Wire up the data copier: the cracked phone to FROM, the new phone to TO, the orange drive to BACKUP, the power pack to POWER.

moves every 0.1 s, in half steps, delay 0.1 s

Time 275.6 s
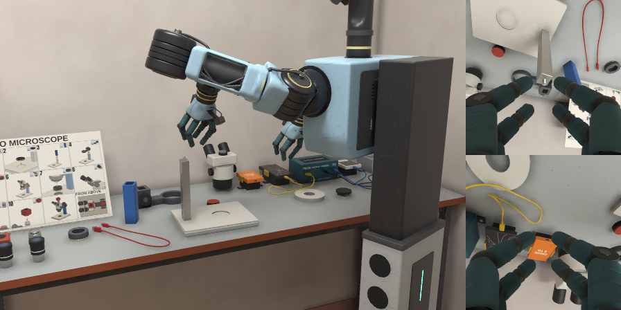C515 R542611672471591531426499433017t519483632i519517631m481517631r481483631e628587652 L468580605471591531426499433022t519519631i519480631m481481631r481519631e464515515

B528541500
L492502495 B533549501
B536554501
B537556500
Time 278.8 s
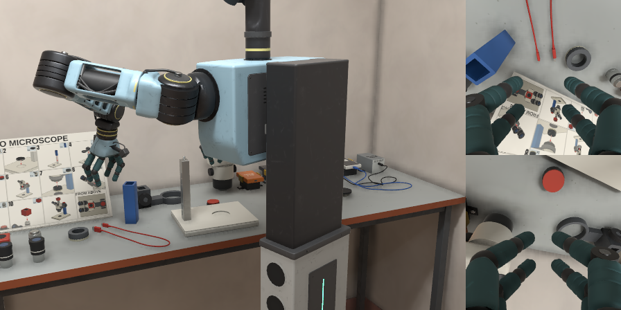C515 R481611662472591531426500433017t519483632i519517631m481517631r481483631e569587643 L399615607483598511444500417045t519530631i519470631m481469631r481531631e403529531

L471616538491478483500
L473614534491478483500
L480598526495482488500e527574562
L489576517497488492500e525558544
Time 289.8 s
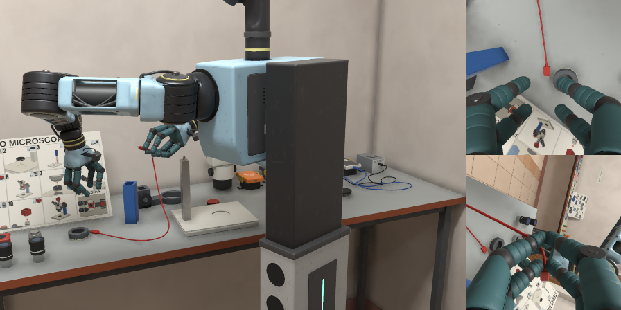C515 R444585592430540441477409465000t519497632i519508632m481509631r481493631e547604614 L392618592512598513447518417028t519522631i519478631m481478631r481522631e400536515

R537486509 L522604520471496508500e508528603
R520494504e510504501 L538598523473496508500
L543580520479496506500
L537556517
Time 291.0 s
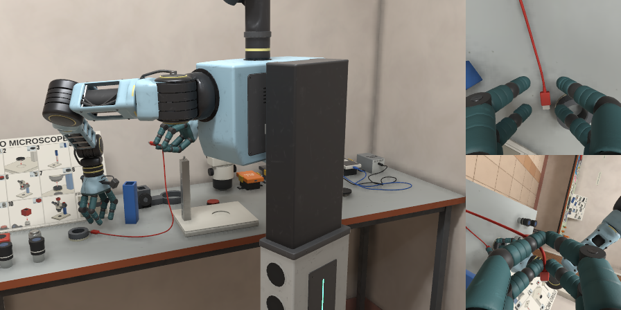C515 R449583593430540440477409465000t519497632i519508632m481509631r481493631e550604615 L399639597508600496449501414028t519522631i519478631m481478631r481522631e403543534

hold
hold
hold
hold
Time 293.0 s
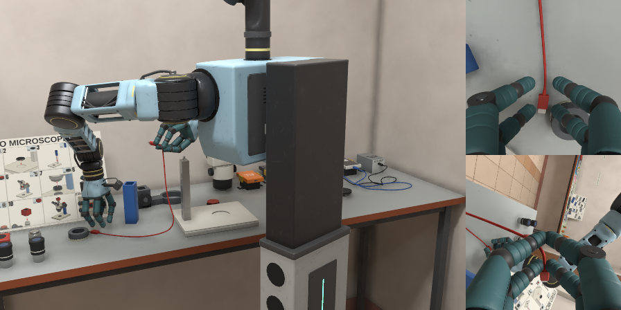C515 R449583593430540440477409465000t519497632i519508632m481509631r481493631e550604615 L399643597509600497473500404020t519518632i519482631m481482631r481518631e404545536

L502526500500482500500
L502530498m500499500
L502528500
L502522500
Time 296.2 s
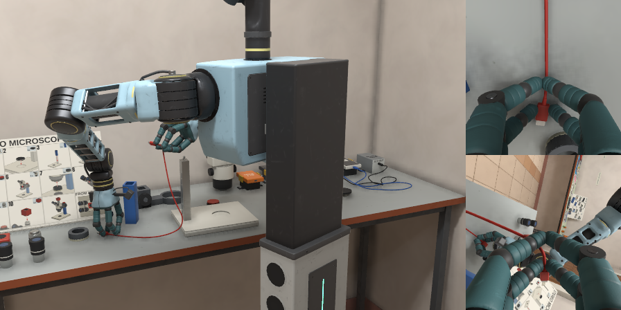C515 R449583593430540440478409465000t519497632i519508632m481509631r481493631e549604615 L408649594508600498477500403000t519505631i519492631m481486631r481514631e403547534

L543500483500512500500i500503498
L533500487
L523500492500506498500
hold
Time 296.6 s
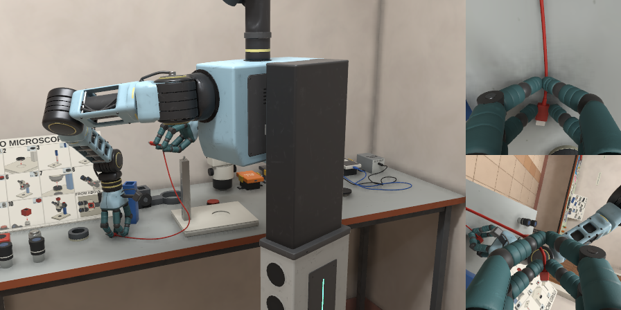C515 R449583593430540440478409465000t519497632i519508632m481509631r481493631e549605615 L414649592508600498471500404000t519505631i519492630m481486631r481514631e403548532

hold
L504500498500500500500
hold
hold
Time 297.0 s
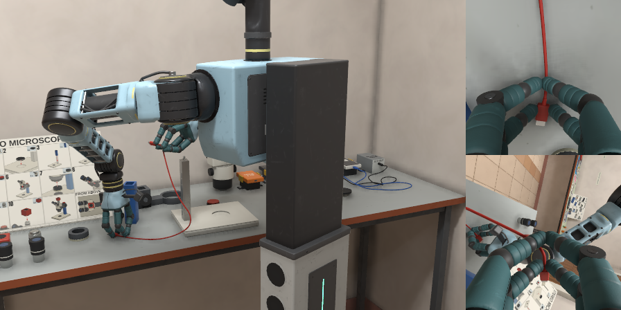C515 R449583593430540440478409465000t519497632i519508632m481509631r481493631e549605615 L414649592508600498470500404000t519505630i519492630m481486631r481514631e403548532

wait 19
Li500504499
hold
hold
hold
hold
hold
Lt500500499i500502498m500505498r500495498
Lt500508500i500495500m500499499r500501499
Lt500517501i500486501m500492500r500508500
Lt500519501i500483501m500490500r500511500
Lm500490500r500511500
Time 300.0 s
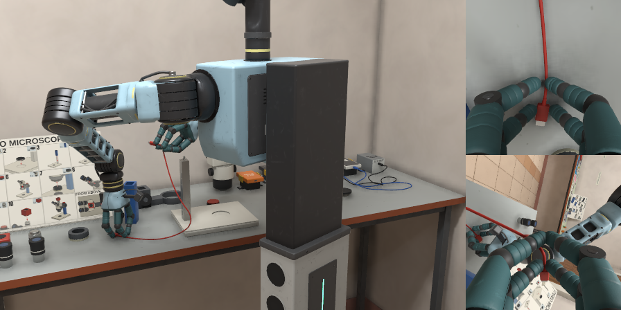C515 R449583593430540440477409465000t519497632i519508632m481509631r481493631e549605615 L414649591508600498470500404022t519519631i519481631m481481631r481519631e403548532

Lm500491500r500509500
Lt500501500i500498500m500495500r500506500
Lm500499500r500504500
Lm500501500
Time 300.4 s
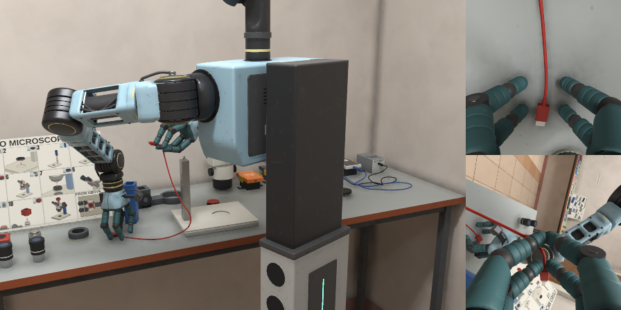C515 R449583593430540440477409465000t519497632i519508632m481509631r481493631e549605615 L414649592508600498470500404034t519525631i519475631m481474631r481528631e403548532

Lm500502500r500501500
L502494500r500498500
L502482498r500497500
L496470502500502502500
L484464505502510504500
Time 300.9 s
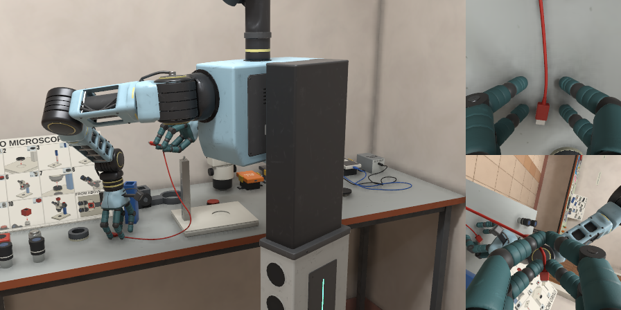C515 R449583593430540440477409465000t519497632i519508632m481509631r481493631e549605615 L414647591508600498470500404034t519525631i519475631m481475631r481526631e403547531

L471468512503518508500
L459478515505526510500
L452486518505528512500
L455492516505526512500
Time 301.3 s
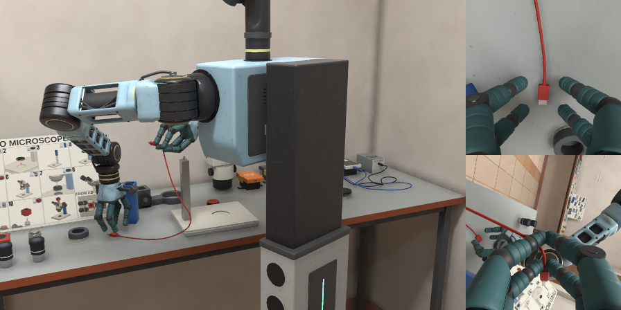C515 R449583593430540440477409465000t519497632i519508632m481509631r481493631e549605615 L408643594503600499459501409034t519525631i519475631m481475631r481526631e402545531

L465494511503520510500
L481496507
L494498502502506504500
L500498500
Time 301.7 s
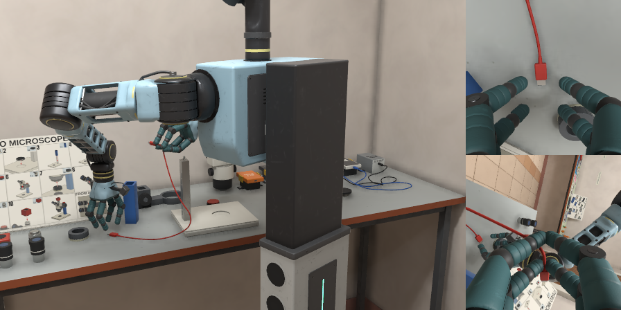C515 R449583593430540440477409465000t519497632i519508632m481509631r481493631e549605615 L403642595499600501451500413034t519525631i519475631m481475631r481526631e402545531

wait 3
Lt500501500i500499500m500499500
Lt500508502i500492502m500492502r500508502
Lt500522503i500478503m500478503r500522503
Lt500531501i500466501m500466501r500534501
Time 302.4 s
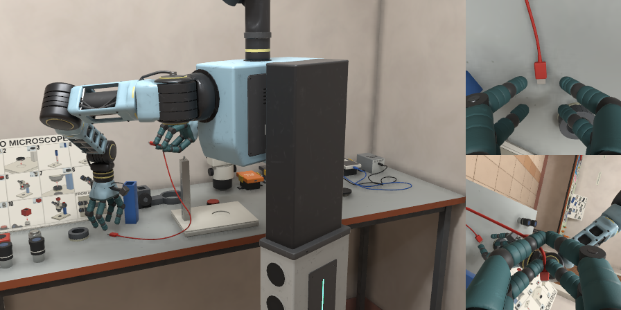C515 R449583593430540440477409465000t519497632i519508632m481509631r481493631e549605615 L403642595498600501451500413042t519530633i519471632m481471632r481529632e402544531

Lt500530498i500467498m500467498r500533498
Lt500521497m500477497
hold
hold
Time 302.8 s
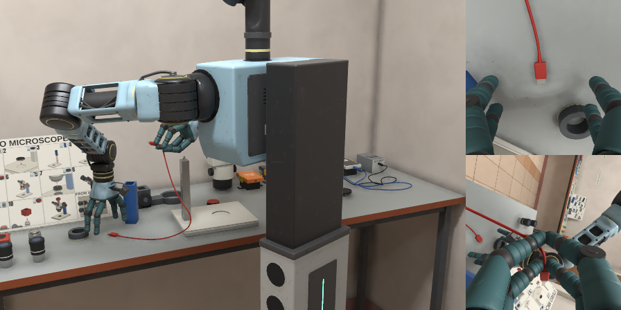C515 R449583593430540440477409465000t519497632i519508632m481509631r481493631e549605615 L403642595498600501451500413111t519564632i519437632m481437632r481563632e402544531

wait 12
L502500500t500498500i500502500m500502500r500497500
L502502500t500488500i500511500m500512500r500488500
Li500511500r500488500
L502504500500498500500t500490499i500510499m500511499r500489499
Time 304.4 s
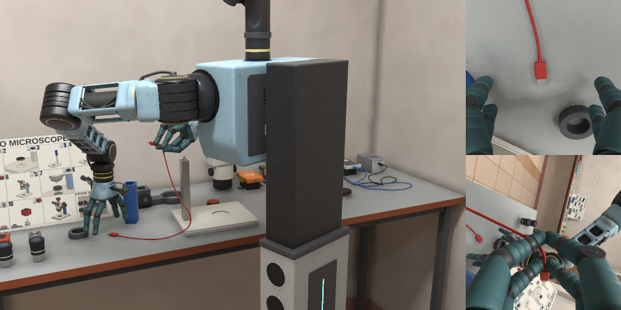C515 R449583593430540440477409465000t519497632i519508632m481509631r481493631e549605615 L403643596498600501451500413098t519556632i519443632m481443632r481557631e402545531

L502504500t500490499i500510499m500510499r500489499
L502504500t500489497i500511499m500511498r500488496
L502504500500498500500t500488490i500512493m500512492r500487489
L502504500t500483484i500513487m500514486r500482483
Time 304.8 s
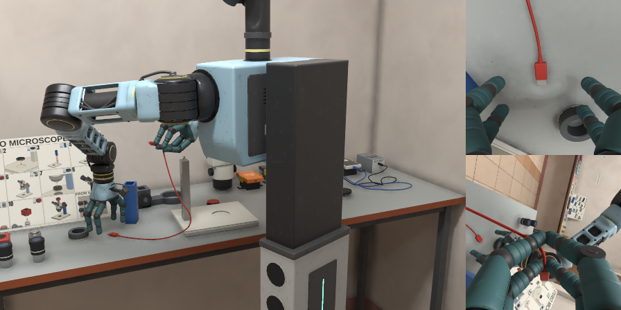C515 R449583593430540440477409465000t519497632i519508632m481509631r481493631e549605615 L403643596498600501452500413076t519545629i519453631m481454630r481545629e403545532

L502504500500498500500t500485484i500516482m500516483r500485484
L502504500t499488488i500513485m500513486r500489488
L502504498500498500500t500491493i500510489m500510490r500491492
L502504498t500496497i500509494m500509494r500493496
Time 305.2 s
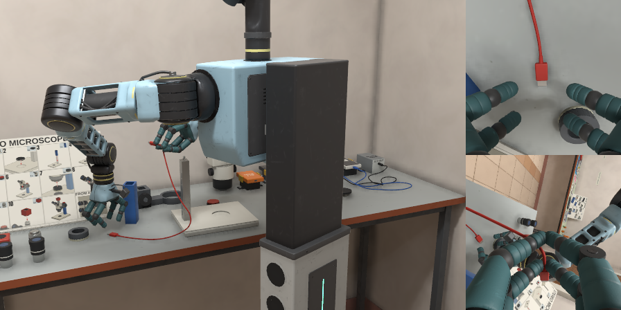C515 R449583593430540440477409465000t519497632i519508632m481509631r481493631e549605615 L403644596499600501452500412040t518527611i519471613m481471613r481527612e403546532

L502504498t500497499i500503498m500502498r500497498
L502504500500498500500t500498500i500503499m500503499r500498500
L502504500t500498499i500500499m500502499r500498499
L502504500t500497498i500503498m500506497r500495498
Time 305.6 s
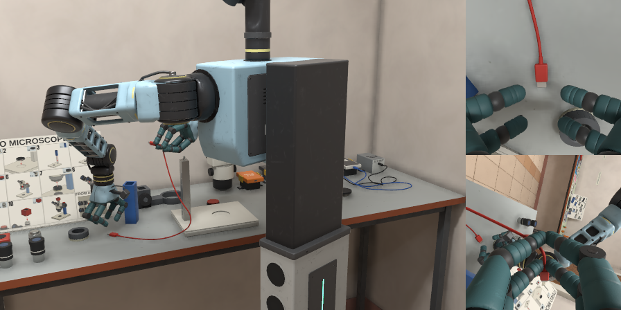C515 R449583593430540440477409465000t519497632i519508632m481509631r481493631e549605615 L403645596499600501454500411030t519522609i519476610m481477610r481522609e403546532

L502504500500498500500t500499500i500502500m500502500r500499500
L502504500i500502500
L502504500m500499501
L502504500500498502500
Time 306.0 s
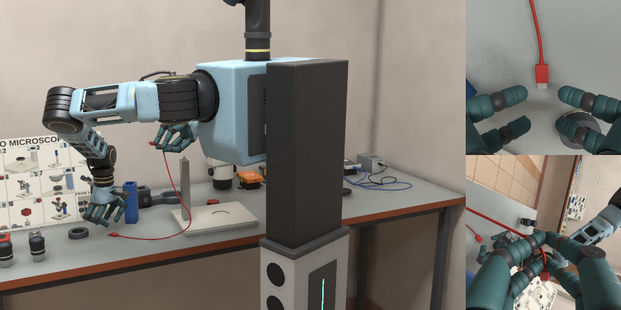C515 R449583593430540440477409465000t519497632i519508632m481509631r481493631e549605615 L403646596499600501454500411027t519521609i519478609m481479609r481521609e403547533

L502504500
hold
L502502500500498500500
L502502500
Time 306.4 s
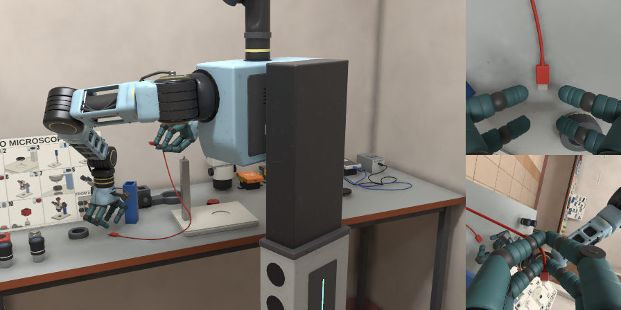C515 R449583593430540440477409465000t519497632i519508632m481509631r481493631e549605615 L403647596498600501455500411027t519521609i519478609m481479609r481521609e403547533

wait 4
L502498498
hold
hold
hold
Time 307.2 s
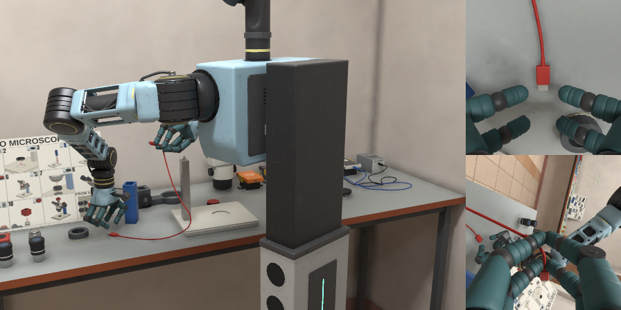C515 R449583593430540440477409465000t519497632i519508632m481509631r481493631e549605615 L403647596498600501455500410027t519521609i519478609m481479609r481521609e403548533

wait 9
L502510500t500499500i500501500m500501500e503502508
L502522500e505508510
L502532500e509516519
L502536498
L502530498
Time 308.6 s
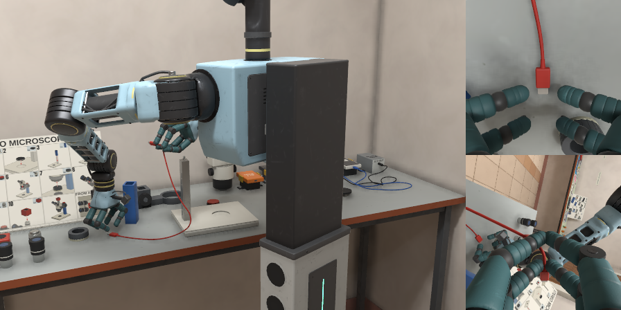C515 R449583593430540440477409466000t519497632i519508632m481509631r481493631e550604615 L403652596499600500455500410025t519520609i519479609m481480609r481521609e404549535

L502522498
L502512500
L502504500
hold
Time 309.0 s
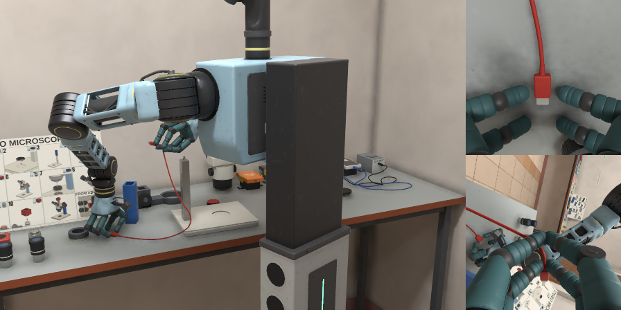C515 R449583593430540440477409465000t519497632i519508632m481509631r481493631e550604614 L403655596498600500455500410025t519520609i519479609m481480609r481521609e405551536

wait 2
Lt500495500i500505500m500505500r500495500
hold
Lt500495500i500505500m500505500r500495500
Lt500495500i500505500m500505500r500495500
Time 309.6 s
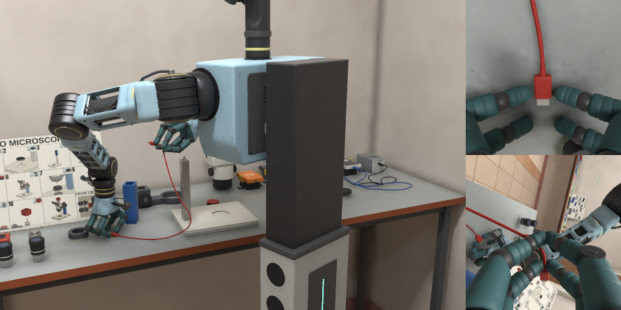C515 R449583593430540440477409465000t519497632i519508632m481509631r481493631e550604615 L403655596498600500455500411017t519516609i519483609m481484609r481517609e405551536

Lt500495500i500505500m500505500r500495500
Lt500501500i500499500m500505500r500495500
Lt500501500i500499500m500505500r500495500
L502502500t500501499m500505500r500495500
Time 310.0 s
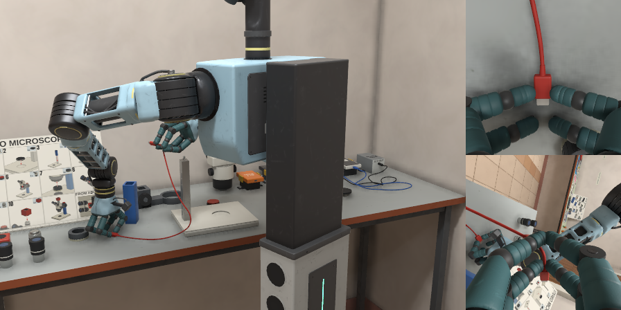C515 R449583593430540440478409465000t519497632i519508632m481509631r481493631e550604615 L403655596498600501455500410014t519514610i519484610m481489609r481512609e405551536

Lm500505500r500495500
L502502498m500505500r500495500
Lt500499499i500502499m500501499r500499499
Lt500497498i500504498m500502497r500498497
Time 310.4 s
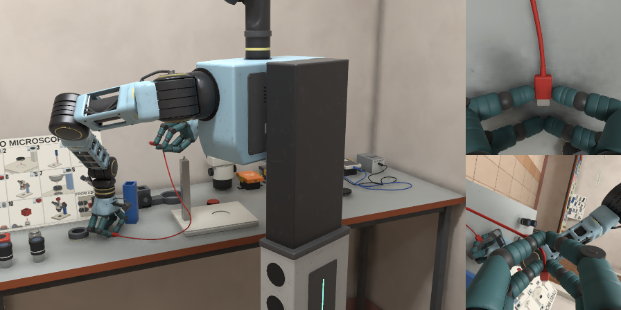C515 R449583593430540440477409465000t519497632i519508632m481509631r481493631e550604615 L403655596499600500455500410012t519514608i519485608m481494608r481507608e405551536

Lt500496498i500505497m500503496r500497496
hold
Lr500497498
hold
hold
L502500500
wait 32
L502498500
L502492500t500496498i500506497m500504497r500495497
L502484500m500505497
L500478498i500507497
L500476498
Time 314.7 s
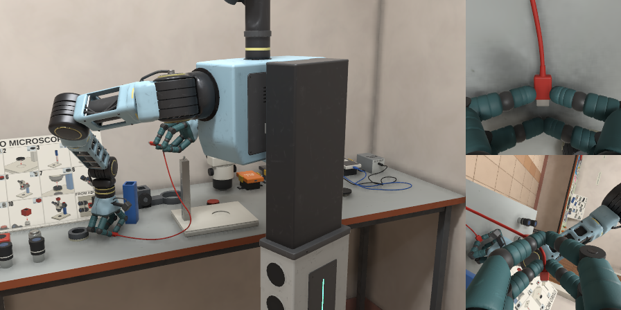C515 R449583593430540440477409466000t519497632i519508632m481509631r481493631e550604614 L403654596498600501455500411011t519513608i519486608m481494607r481506608e404551536

L502482498500498500500
hold
hold
hold
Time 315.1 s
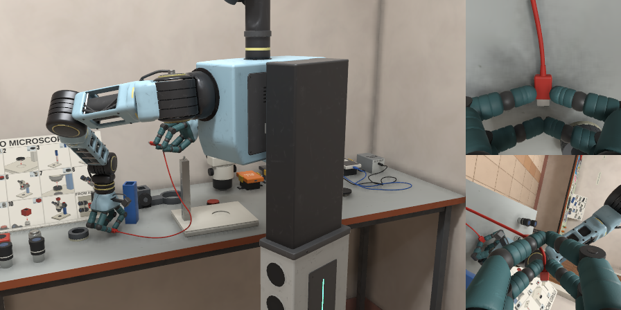C515 R449583593430540440477409465000t519497632i519508632m481509631r481493631e550604615 L403651596498600501456500410011t519513608i519486609m481495607r481506608e404549535

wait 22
Li500507495
hold
hold
hold
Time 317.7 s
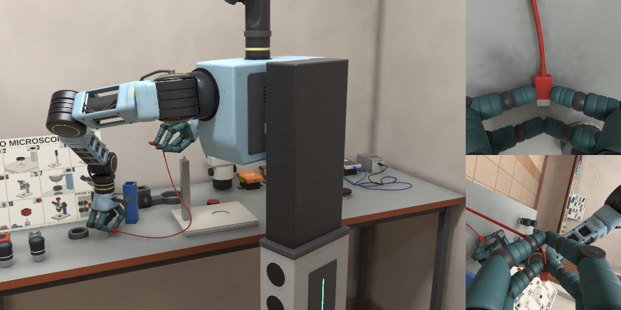C515 R449583593430540440477409465000t519497632i519508632m481509631r481493631e550604615 L403651596498600501456500410011t519513608i519486608m481495607r481506608e404549535

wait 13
L502490500
R504496500 L502480500
R504484500 L502464498
R504470502 L502448498502502500500
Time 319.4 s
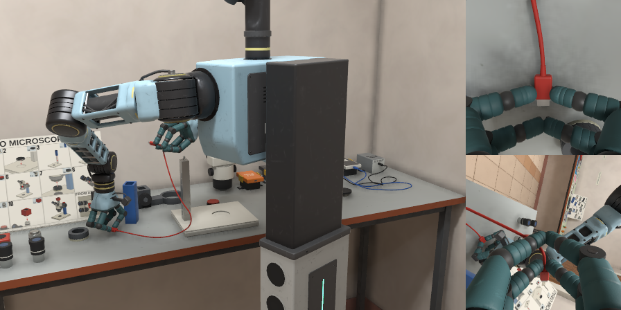C515 R449583593430540440477409465000t519497632i519508632m481509631r481493631e550604615 L403650596498600501456500410011t519513608i519486608m481495607r481506608e404548534

R502446504506502498500 L498418496508510505500
R502426506512504497500 L497390492515518509500e483438442
R503410508520506496500 L493370489521524512500
R503404508522506496500 L489364485523524512500
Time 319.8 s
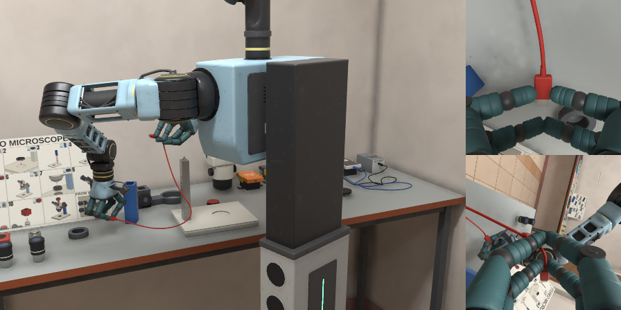C515 R449573594430544444475411461000t519497632i519508632m481509631r481493631e543601620 L402633595495600508449504414011t519513608i519486608m481495608r481506608e401539525

R503402508524508496500e411450553 L487362483523526512500
R503404510524508496500e410442551 L485362483525524510500e504454402
R503406516526506496500e412432551 L485362483525526510500
R504408524526506496500e427416564 L487362483525524508500
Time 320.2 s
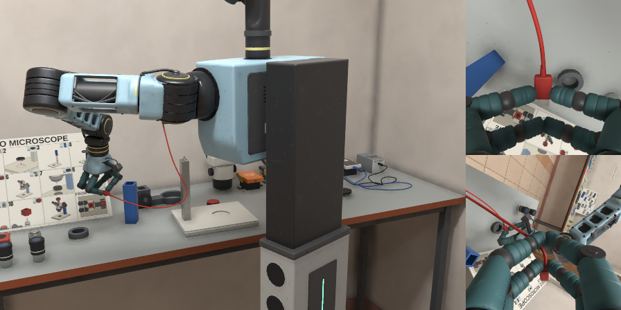C515 R449557596429553453471418450000t519497632i519508632m481509631r481493631e529592629 L399611593491597523437512423011t519513608i519486608m481495608r481506608e401531509

R505414535526506496500e449402580 L487362485525524508500
R506420547526506496500e474392594 L487362485526524506500
R507428559528504498500e498390596 L485360485526524506500
R506436569528504500500e511398583 L485362483526522504500
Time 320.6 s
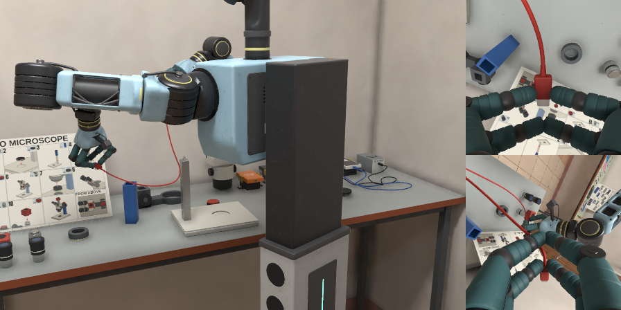C515 R449544603430562465468428439000t519497632i519508632m481509631r481493631e522576643 L397589591491592538427520434011t519513608i519486608m481495608r481506608e404529494

R506446575526504500500e526408572 L485362483526522504500
R507454581526504500500e530424557 L485362483528522502500
R507464585528504500500e530440545 L481362482528522502500
R509470589528504502500 L478364478528522500500
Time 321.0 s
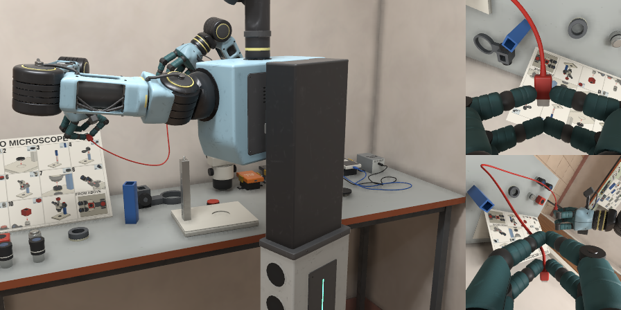C515 R450536616429566476466438429000t519497632i519508632m481509631r481493631e526562653 L394567588495585552420528447011t519513608i519486608m481495608r481506608e408530484

R507476589528504502500 L470366473526520500500
R507476591528504502500 L464370469526520498500
R507476589530502502500 L459374465526518496500
R507478587528502502500 L455380460526518496500
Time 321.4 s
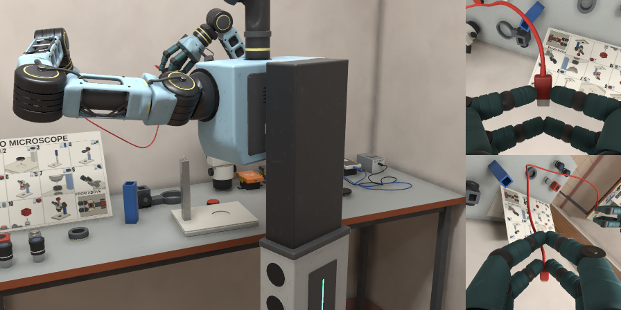C515 R450533629428568486466448422000t519497632i519508632m481509631r481493631e531557657 L389548585501577563415534460011t519513608i519486608m481495608r481506608e410530481

R506482575524502504500 L461398465522516496500
R505486557518502503500 L470422471516512497500
R505490533512500503500 L483454485
R505494516
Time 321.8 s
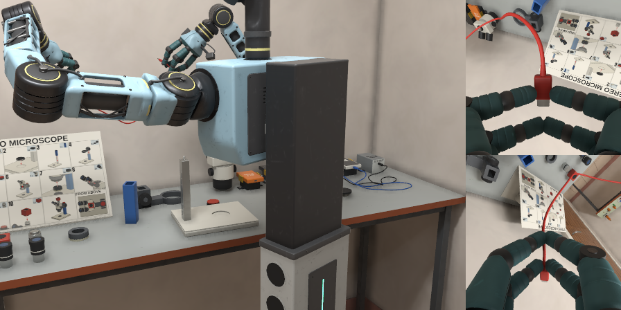C515 R451530641427568495466458416000t519497632i519508632m481509631r481493631e534554659 L383532579509569572413540472011t519513608i519486608m481495608r481506608e410529481

L500492498502502500500
hold
hold
R504500498
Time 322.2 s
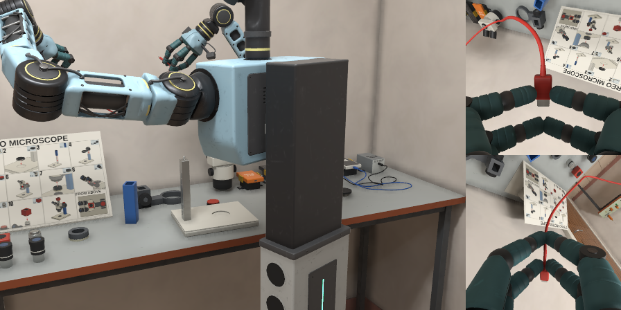C515 R451530643427568496466459415000t519497632i519508632m481509631r481493631e534554659 L382530579510568572413541473011t519513608i519486608m481495608r481506608e410529481

hold
B499499500
B496493500
B490482500
R510498501500500500500 B483469500
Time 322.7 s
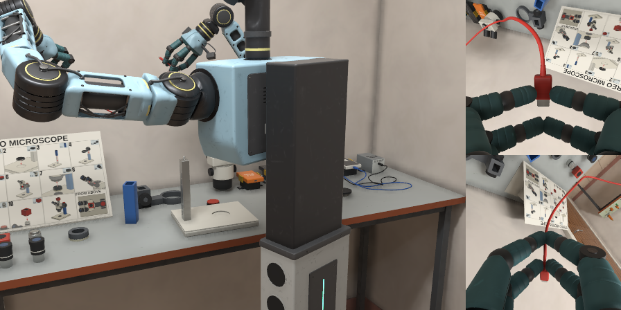C515 R452530643427569496466459415000t519497632i519508632m481509631r481493631e538554660 L384531579510568573413541473011t519513608i519486608m481495608r481506608e414529481

B477459499
B472451499
B469445499
B468442500
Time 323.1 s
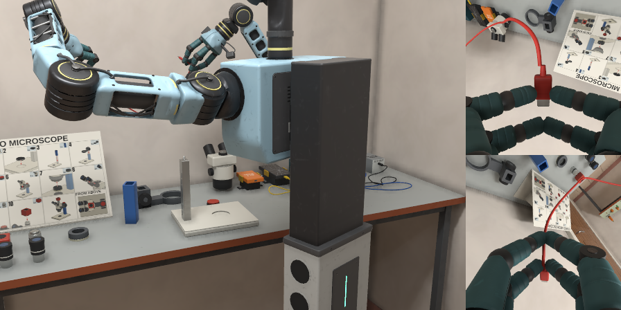C515 R476530649427568496466459415000t519497632i519508632m481509631r481493631e559554665 L407530585510568572412541474011t519513608i519486608m481495608r481506608e435529487

B468443500
B470448500
B474455499
B480464499
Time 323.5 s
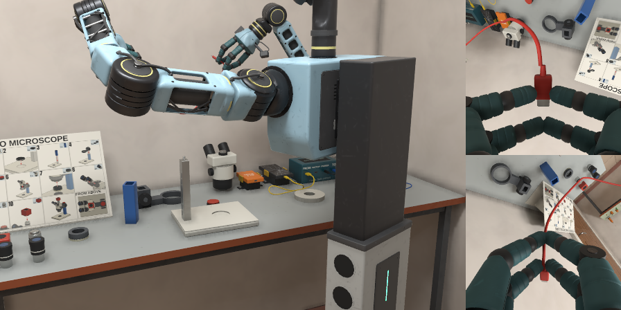C515 R498530654427568496466459415000t519497632i519508632m481509631r481493631e583554670 L429530590510568572413541473011t519513608i519486608m481495608r481506608e459529492

B486475500
B493487500
hold
hold
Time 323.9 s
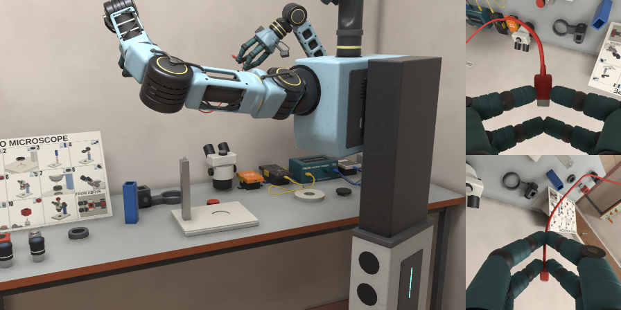C515 R509530657427568496466459415000t519497632i519508632m481509631r481493631e591554672 L439530593510568572412540474011t519513608i519486608m481495608r481506608e467529495

hold
hold
hold
hold
